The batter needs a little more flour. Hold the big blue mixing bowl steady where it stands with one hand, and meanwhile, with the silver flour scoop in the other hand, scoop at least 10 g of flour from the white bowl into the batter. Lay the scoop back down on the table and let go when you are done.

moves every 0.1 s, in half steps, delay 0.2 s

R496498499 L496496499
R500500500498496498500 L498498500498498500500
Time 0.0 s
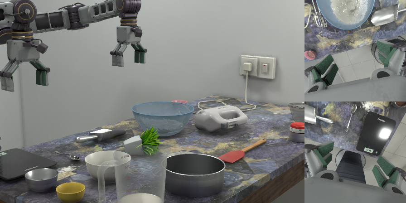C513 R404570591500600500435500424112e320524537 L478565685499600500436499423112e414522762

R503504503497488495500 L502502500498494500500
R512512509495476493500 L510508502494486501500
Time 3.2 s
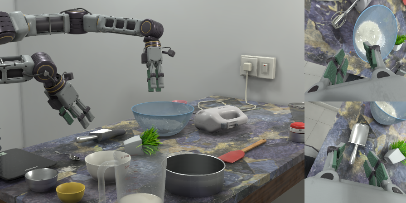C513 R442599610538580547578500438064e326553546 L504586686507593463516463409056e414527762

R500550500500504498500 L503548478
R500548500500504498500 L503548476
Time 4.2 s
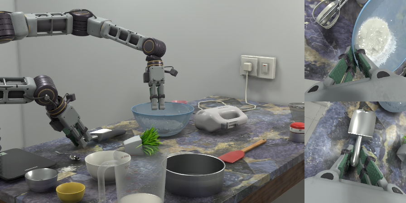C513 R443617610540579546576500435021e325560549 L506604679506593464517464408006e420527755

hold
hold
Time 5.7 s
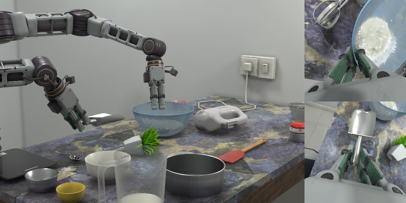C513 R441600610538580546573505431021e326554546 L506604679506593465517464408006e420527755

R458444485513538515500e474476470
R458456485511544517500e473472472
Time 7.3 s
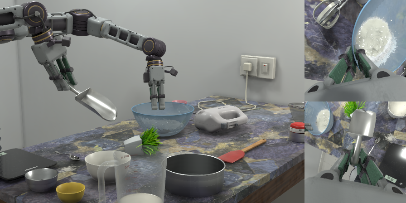C513 R435566597535592517440536429021e324528541 L506604679506593465517464408006e420527755

R548484449514544513500e536486542
R549488445512544511500e534486544
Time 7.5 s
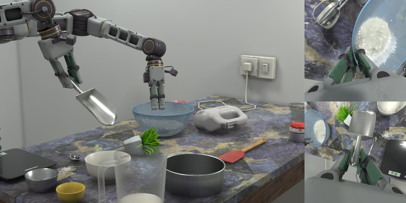C513 R439565594532593516428535440021e328526545 L506604679506593465517464408006e420527755

R543492444512540509500
R536498446511536506500
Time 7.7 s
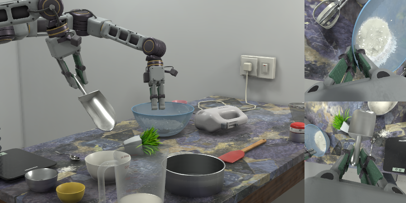C513 R446563586529594516415533459021e332525549 L506604679506593465517464408006e420527755

R527502459507526504500
R516500475506516501500
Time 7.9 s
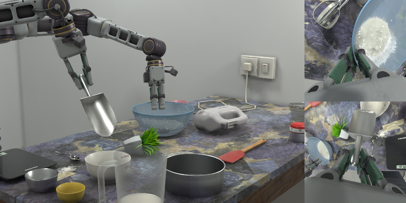C513 R451563580527595517408531474021e336524554 L506604679506593465517464408006e420527755

R504500489502508498500
R497498495
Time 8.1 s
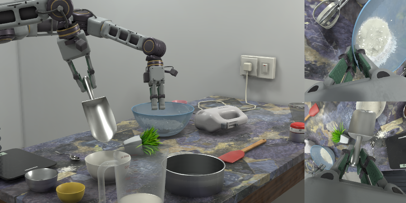C513 R454563576527595518406530483021e338524557 L506604679506593465517464408006e420527755

R495496497498500500500
hold
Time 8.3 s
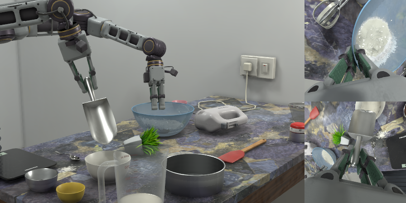C513 R455564575528595518406530486021e339524558 L506604679506593465517464408006e420527755

R496496501
hold
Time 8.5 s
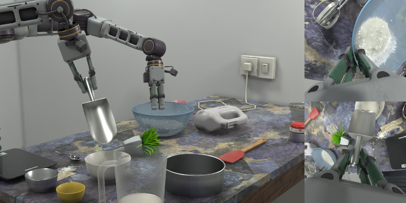C513 R455564575527595517406530486021e339524558 L506604679506593465517464408006e420527755

hold
R494494501
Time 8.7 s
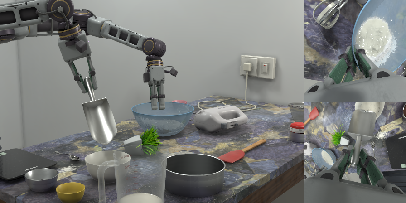C513 R455564575527595517406530486021e339524558 L506604679506593465517464408006e420527755

R492492500
R492492500
hold
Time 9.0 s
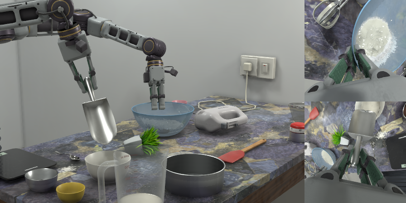C513 R455564575527595517406530486021e339524558 L506604679506593465517464408006e420527755

hold
R497508495502500500500
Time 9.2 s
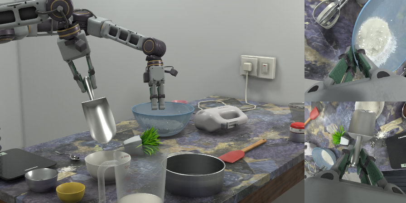C513 R454563575527595517406530486021e338524557 L506604679506593465517464408006e420527755

R501524488503500503500
R507542479507498504500
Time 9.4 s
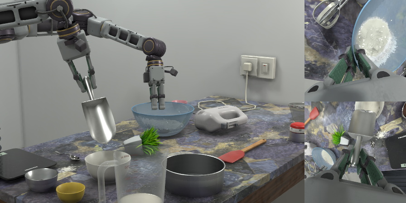C513 R454563575527595517406530486021e338524557 L506604679506593465517464408006e420527755

R507554475509498504500
R507556477505498503500
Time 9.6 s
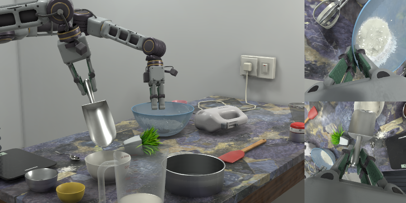C513 R455566574526595519405529486021e339526559 L506604679506593465517464408006e420527755

R504550482
R500542490495500497500
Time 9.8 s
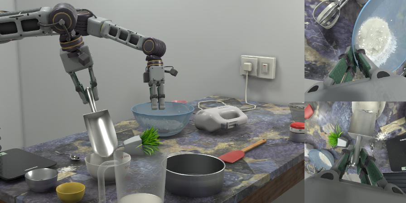C513 R456573571524594523405527486021e341529562 L506604679506593465517464408006e420527755

R497540493487500493500
R495538497477498491500e493514484
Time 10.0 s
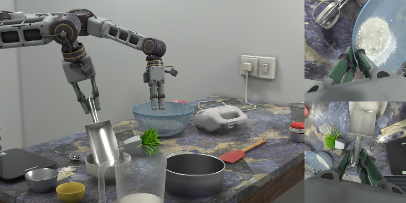C513 R457579569523594524405527485021e343531565 L506604679506593465517464408006e420527755

R493538503473496492500e494506489
R493532503472494496500e503504505
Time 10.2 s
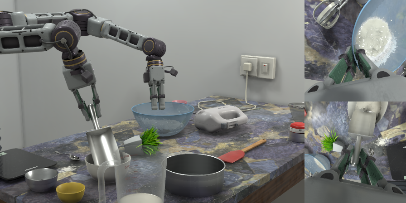C513 R458583568524595521405528485021e342534563 L506604679506593465517464408006e420527755

R496528499469492500500e510500519 Le503502497
R498526500467492499500
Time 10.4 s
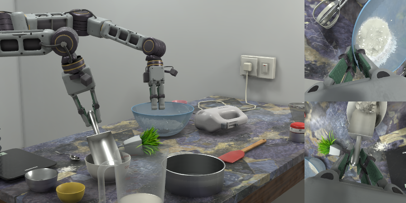C513 R458587568527595511406529481021e340534560 L506604679506593465517464408006e420527755

R496522501469494502500
R493510503473494502500
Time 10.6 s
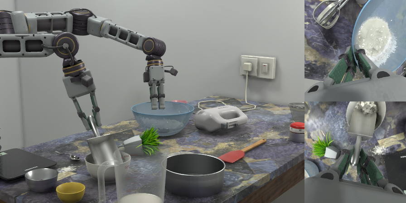C513 R458592568528596498407527473021e340534560 L506603678506593464517464408006e420527755

R491502504477492501500
R484482499492488500500
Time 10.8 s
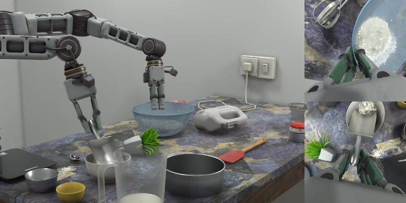C513 R458594569528595487408523468021e341533562 L506604679506593464517464408006e420527755

R474462497508484502500
R467454493520482502500
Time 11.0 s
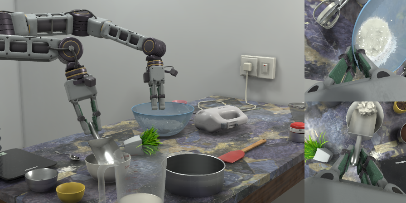C513 R457595569528594479409519463021e341532562 L506604679506593465517464408006e420527755

R466456489528480502500
R467460483532480505500
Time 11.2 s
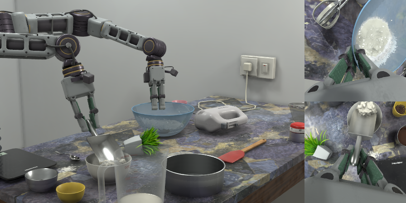C513 R455592569529594483411519458021e339531558 L506604679506593464517464408006e420527755

R470466479531480507500
R474474476529480510500
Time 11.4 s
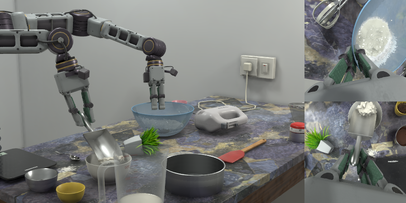C513 R451587567529596495415523454021e335531552 L506604679506593465517464408006e420527755

R481482473526480512500
R489494473520482510500
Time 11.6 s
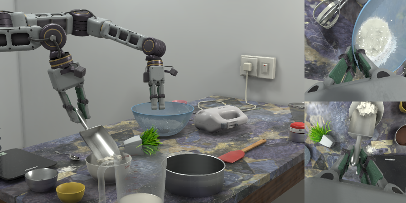C513 R448584565526596509418527450021e332532549 L506604679506593465517464408006e420527755

R495508474512484509500
R495522485498488498500
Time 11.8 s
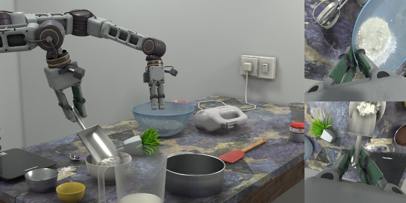C513 R447583563522596518420528447021e333533550 L506604679506593465517464408006e420527755

R493530494486492487500e484514478
R493534496479494483500e474508468
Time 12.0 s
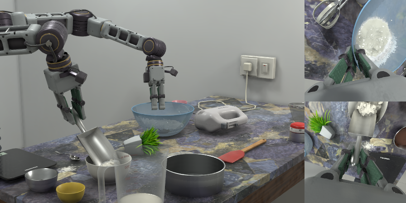C513 R446584559515595528423529443021e337534555 L506604679506593465517464408006e420527755

R494532499475494484500
R498528502472492486500
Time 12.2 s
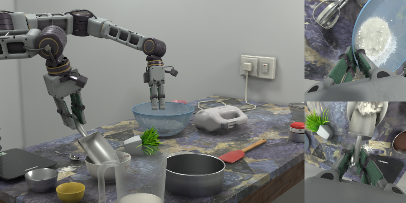C513 R446587558519595523426529439021e334535551 L506604679506593464517464408006e420527755

R500522502472492486500
R495518503472494486500
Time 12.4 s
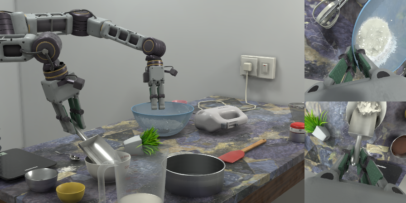C513 R446591558525596514430528434021e330536547 L506604679506593465517464408006e420528755

R491516504472494486500
R489516504473496484500
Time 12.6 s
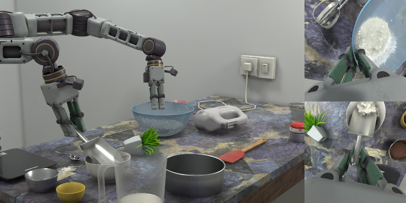C513 R446594558530595504433524429021e328535545 L506604679506593464517464408006e420527755

R489514506475498482500
R486510507476498479500
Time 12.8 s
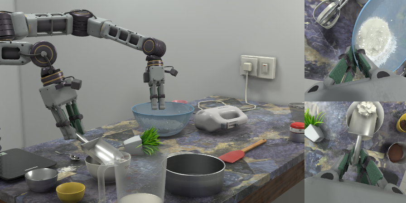C513 R446595559534594496435520426021e326535543 L506604679506593465517464408006e420527755

R481506510478498477500e483496484
R478504516483500476500e484496486
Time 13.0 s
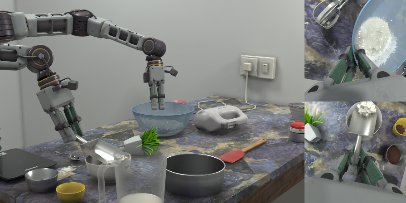C513 R445598560542589485438516423021e324534541 L506604679506593465517464408006e420527755

R476502517485500476500
R472498518485498476500
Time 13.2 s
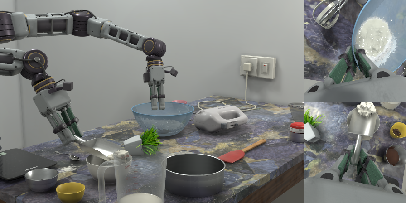C513 R443599561550584477440514421021e321534538 L506604679506593465517464408006e420528755

R470502518484500478500
R476496515487500483500
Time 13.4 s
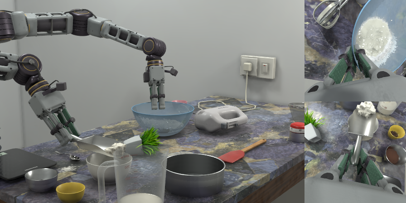C513 R442600562555579473441515421021e319533536 L506604679506593464517464408006e420527755

R483494511492500488500
R491494506
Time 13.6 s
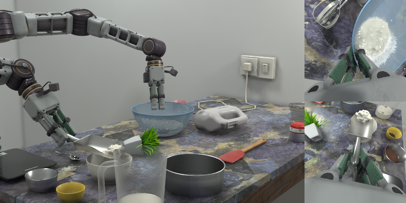C513 R438600565564570468443515420021e316535535 L506604679506593465517464408006e420527755

R496496501498500498500
hold
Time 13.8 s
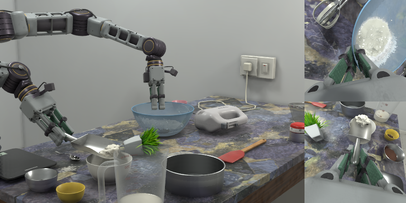C513 R436600566567566466443515419021e315536534 L506604679506593465517464408006e420527755

hold
hold
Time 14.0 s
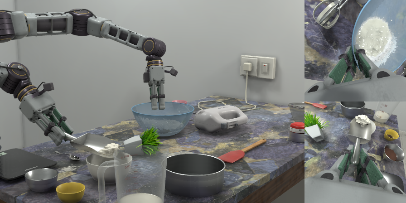C513 R436600566567566465443515419020e315536534 L506604679506593465517464408006e420527755

hold
hold
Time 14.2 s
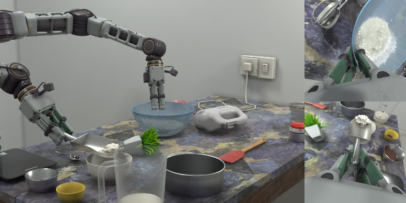C513 R436600566567566465443515419020e315536534 L506604679506593465517464408006e420527755

R498494500
hold
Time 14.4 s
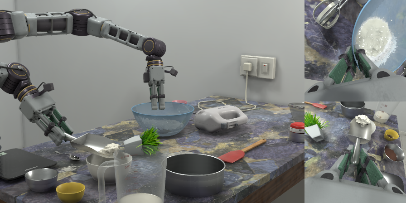C513 R436600566567566465443515419020e315536534 L506604679506593465517464408006e420527755

hold
hold
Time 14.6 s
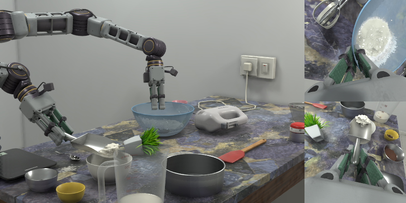C513 R436600566567566465443515419021e315536534 L506604679506593465517464408006e420527755

R496494501496500499500e511492506
R496492501490502498500
R493488505486502497500
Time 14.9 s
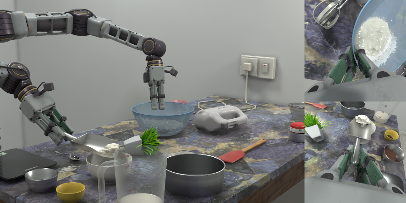C513 R436600566567566465443515419021e315536534 L506604679506593465517464408006e420527755

R494480509482502496500
R493482513478502495500
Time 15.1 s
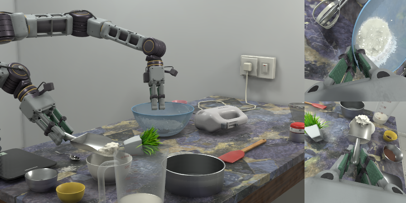C513 R436600566567564463443512419021e316535535 L506604679506593464517464408006e420528755

R495482522478500495500
R498478538482496496500
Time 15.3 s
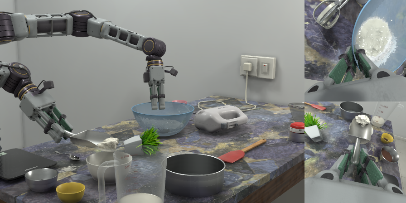C513 R436598567567561458442508419021e318534536 L506604679506593464517464408006e420528755

R502472549487492495500
R505470562491488494500e528486524
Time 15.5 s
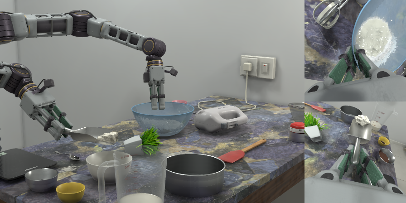C513 R435596570568556453442502418020e320533537 L506604679506593465517464408006e420528755

R509468573497486497500
R513470584498482498500
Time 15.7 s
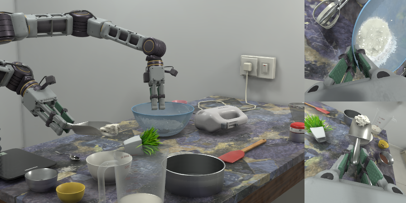C513 R436594575570553453445498417020e323532540 L506604679506593465517464408006e420528755

R515476593500478498500e530498531
R516482596500478498500e535498538
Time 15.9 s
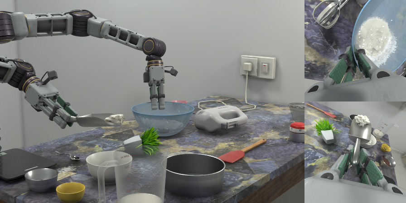C513 R437590583573552456449497414020e326530542 L506604679506593465517464408006e420527755

R518488596500478498500e536502540
R520494600500478500500e538508545
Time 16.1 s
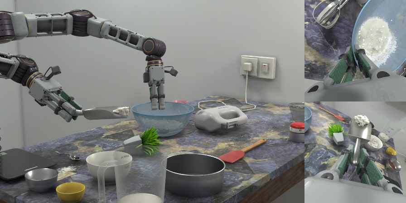C513 R439588594577551462457498410020e329530546 L506604679506593465517464408006e420527755

R524494599500478498500e537504549
R524496599500478498500e535506548
